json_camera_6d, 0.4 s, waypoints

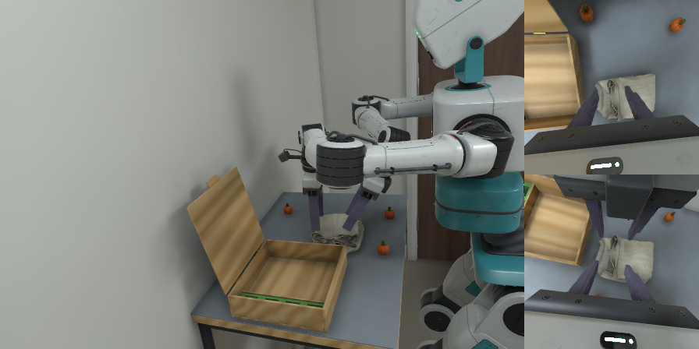R 246 124 1063, -31 80 51, 30 -43 85, 62. L 160 129 1096, 12 89 45, 26 -46 85, 62. Base. Camera 609, -14 -93 -34
{"right": {"position": [0.246, 0.124, 1.063], "rotation": [-0.904, -0.413, 0.107, 0.298, -0.431, 0.852], "gripper": 0.062}, "left": {"position": [0.160, 0.129, 1.096], "rotation": [-0.959, -0.017, 0.284, 0.259, -0.463, 0.848], "gripper": 0.062}, "base": [0.000, 0.000, 0.000]}

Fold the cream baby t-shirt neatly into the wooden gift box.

{"right": {"position": [0.248, 0.133, 1.065], "rotation": [-0.909, -0.396, 0.130, 0.311, -0.438, 0.843], "gripper": 0.062}, "left": {"position": [0.160, 0.138, 1.098], "rotation": [-0.952, -0.008, 0.305, 0.274, -0.463, 0.843], "gripper": 0.062}, "base": [0.000, 0.000, 0.000]}
